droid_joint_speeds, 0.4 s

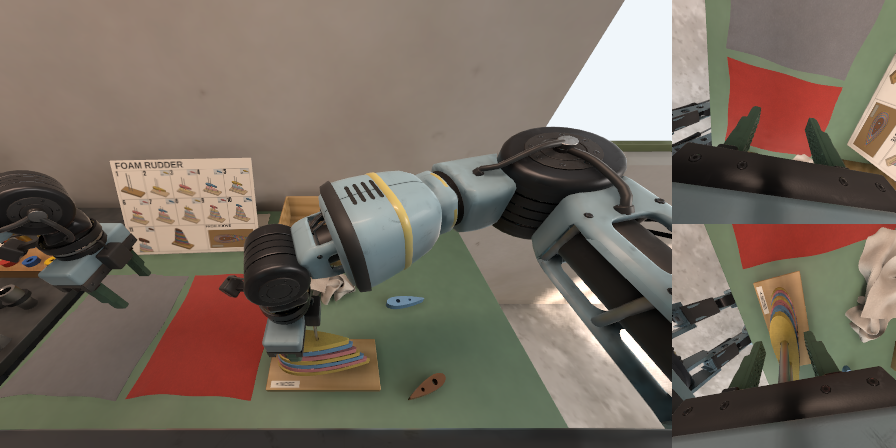R joints 118 1 -101 109 95 -77 17, 314 68 170, -1 0 -100, 100 0 -1, 52. L joints 134 77 -117 117 -87 84 -52, 399 402 196, 1 -1 -100, 100 0 1, 59. Torso joints 463. Base. Head 0 43. Camera 160 0 586, 73 0 -68, 0 -100 0

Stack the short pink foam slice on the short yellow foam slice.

[0.12, 0.43, 0.08, 0.37, 0.10, -0.08, -0.07, 0.53, -0.01, 0.00, -0.01, 0.00, 0.00, -0.01, 0.00, 0.46, 0.002, 0.000, 0.000, 0.000, 0.00, 0.00]
